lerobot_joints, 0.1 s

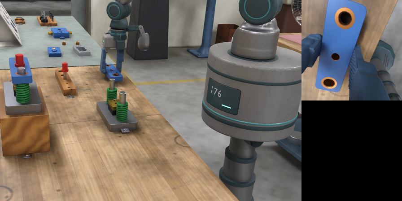R joints 63 50 104 0 26 -136, 270 -483 31, -1 0 -100, -95 30 1, 49. Torso joints 296. Base. Camera 1160 839 561, -59 -72 -38, -79 61 7
{"j1.pos": 63.5, "j2.pos": 50.2, "j3.pos": 103.9, "j4.pos": -0.4, "j5.pos": 26.0, "j6.pos": -135.7, "grip.pos": 55, "t1.pos": 296.1, "forward.pos": 0.0, "left.pos": 0.0, "turn_left.pos": 0.0}

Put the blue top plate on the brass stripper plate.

{"j1.pos": 61.1, "j2.pos": 44.5, "j3.pos": 110.5, "j4.pos": -0.1, "j5.pos": 25.1, "j6.pos": -133.6, "grip.pos": 41, "t1.pos": 296.3, "forward.pos": 0.1, "left.pos": -0.2, "turn_left.pos": 0.0}
